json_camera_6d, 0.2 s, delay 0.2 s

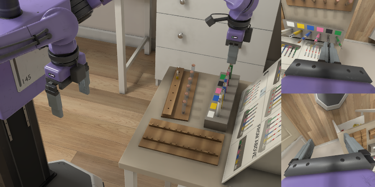R -174 16 969, 1 78 63, 52 -54 66, 94. L 301 -115 1268, 0 78 63, 34 -59 73, 7. Base. Camera 856, -1 -78 -63
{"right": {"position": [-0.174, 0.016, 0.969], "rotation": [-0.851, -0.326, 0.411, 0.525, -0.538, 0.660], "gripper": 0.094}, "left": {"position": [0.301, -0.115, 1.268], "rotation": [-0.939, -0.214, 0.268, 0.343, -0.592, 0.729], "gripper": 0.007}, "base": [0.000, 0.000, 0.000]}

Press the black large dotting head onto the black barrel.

{"right": {"position": [-0.174, 0.016, 0.969], "rotation": [-0.851, -0.326, 0.411, 0.525, -0.538, 0.660], "gripper": 0.094}, "left": {"position": [0.300, -0.105, 1.278], "rotation": [-0.939, -0.214, 0.268, 0.343, -0.592, 0.729], "gripper": 0.000}, "base": [0.000, 0.000, 0.000]}
